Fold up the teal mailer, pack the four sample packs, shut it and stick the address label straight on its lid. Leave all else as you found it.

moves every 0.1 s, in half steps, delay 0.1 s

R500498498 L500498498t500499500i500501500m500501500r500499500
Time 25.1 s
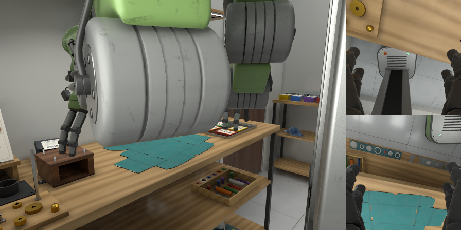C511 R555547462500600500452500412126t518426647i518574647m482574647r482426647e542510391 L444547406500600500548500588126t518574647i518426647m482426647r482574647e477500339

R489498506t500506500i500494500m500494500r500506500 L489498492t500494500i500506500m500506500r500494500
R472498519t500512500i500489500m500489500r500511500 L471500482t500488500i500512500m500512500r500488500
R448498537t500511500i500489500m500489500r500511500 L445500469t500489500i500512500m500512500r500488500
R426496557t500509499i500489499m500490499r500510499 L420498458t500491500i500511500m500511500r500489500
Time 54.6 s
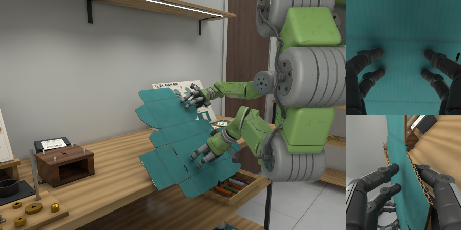C511 R511544530425523439469570564005t518488646i518509647m482511647r482490647e596516503 L527586474450572549431501427060t518538647i518462647m482462647r482538646e559543367

Rt500504500i500495500m500495500r500506500
R498504502502500500500t500504500i500499499m500495500r500501499 L493510503494500497500r500499501
R495506503t500504500i500500499m500499500 L493510503491500492500
R493510505504500503500t500505498i500489495m500491496r500511495 L491510504486498487500
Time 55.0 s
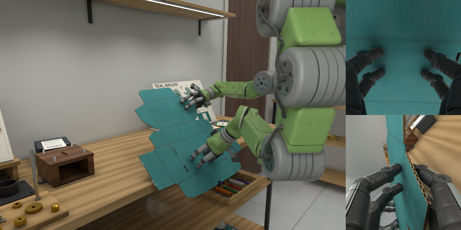C511 R510544530424524439469569565001t518492647i518509647m482509647r482492647e596516504 L527586474453575546431501427061t518538647i518462647m482461647r482537646e560543368

R493514507505500505500t500516491i500471484m500473484r500529484 L491510506481498482500m500501500
R493518507507500507500t500527482i500457469m500459470r500541471 L491510506474500475500r500500501
R493522507507500507500t500530479i500455464m500456464r500544465 L488510508471500470500
R495524503508500510500r500542466 L488512508470500468500
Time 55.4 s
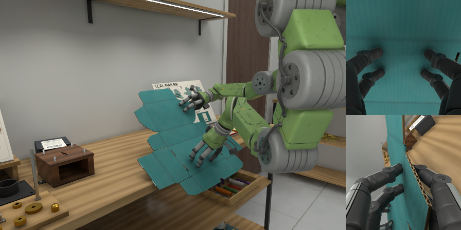C511 R509548532423522440465564568000t518495645i518507646m482508646r482496645e595516505 L526586475468589531431501427062t518538647i518461647m482461646r482537646e559541378

R500524500512500510500t500528481r500541467 L488512508470500468500
R505524497512498512500m500455463r500541468 L489514506470500468500i500498500r500500501
R508522491511496516500 L491514506470500468500
R513518486511492518500 L491514504473500472500i500499500m500501501
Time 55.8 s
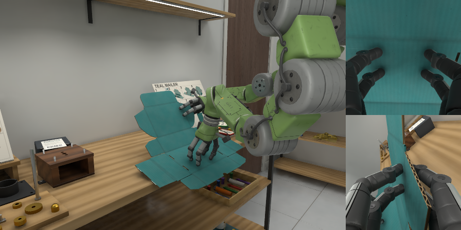C511 R510553531422518440457554572000t518495645i518507646m482508646r482496645e596519505 L525585476488599511431500427062t518538647i518461647m482462646r482538646e555536394

R518512483510490520500 L493516503478500475500r500500502
R520506479512488521500 L494516499483500482500
R523498476512488521500 L496516497488500488500i500499500
R525490474509490518500 L496518497495500495500
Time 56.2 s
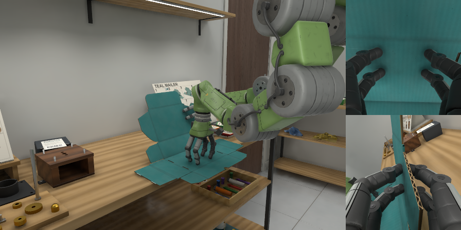C511 R514553527424513436445541573000t518494645i518506646m482508646r482496646e597522504 L525585476498600502431500427062t518538647i518461647m482462647r482538647e551532403

R528486473504492511500 L496520497502500502500
R528488473498492502500 L494518499508500510500i500500501
R525492474493494495500 L491518502513500515500
R523498476489494492500t500530480i500458466m500455464r500539469 L487516506519500520500i500501501
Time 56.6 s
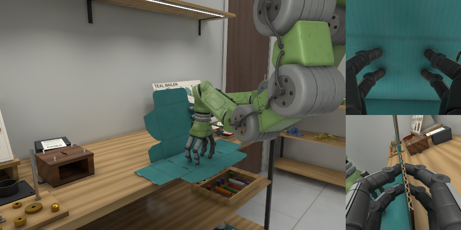C511 R520550521427510432440539570000t518492646i518504646m482509647r482497646e601525499 L524585477491599509431501427062t519538646i518461646m482463647r482538648e552534400

R523502474489496492500 L486516508524500525500t500499500
R523506474494496497500t501531479i500460468m500454463r500538470 L484516507527498530500r500500499
R525508474500496502500 L487516506527498532500i500501502m500499500
R523508474501494504500i500461469r500536472 L491518502527500532500t499500501
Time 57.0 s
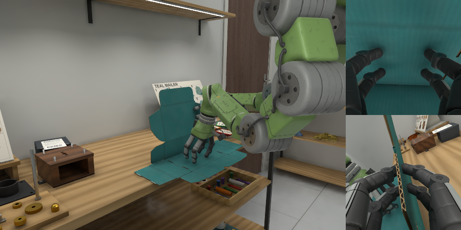C511 R524550517428509431439538569000t517491646i518503645m482511647r482499645e604527494 L521584480474594524432500427060t519538646i518462646m482463647r482538647e556539391

R523508474501494504500 L494520499527500530500
R523508476502496502500i500462470m500452462r500534473 L497520493523500527500t499500501
R521512476500496502500 L500520492518502522500i500499502
R521514477500496502500 L499520494513502517500
